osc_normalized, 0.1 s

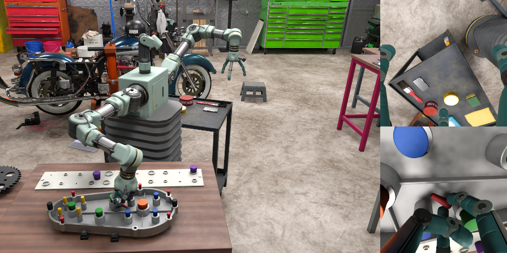R 225 -650 1037, -23 4 -97, -97 8 23, 22, tips 0 28 101, 13 7 148, -13 7 148. L 414 434 1300, 0 0 -100, 0 -100 0, 142, tips 0 82 147, 71 -41 147, -71 -41 147. Base. Camera 839 -1623 1909, -29 86 -42, 94 33 1

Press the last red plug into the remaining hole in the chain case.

[0.000, 0.002, 0.017, 0.000, 0.000, 0.000, 0.72, 0.000, 0.000, 0.000, 0.000, 0.000, 0.000, 0.000, 0.000, 0.000, 0.000, 0.000, 0.000, 0.000, 0.000, 0.000, -1.00, 0.000, 0.000, 0.000, 0.000, 0.000, 0.000, 0.000, 0.000, 0.000, 0.000, 0.000, 0.000]
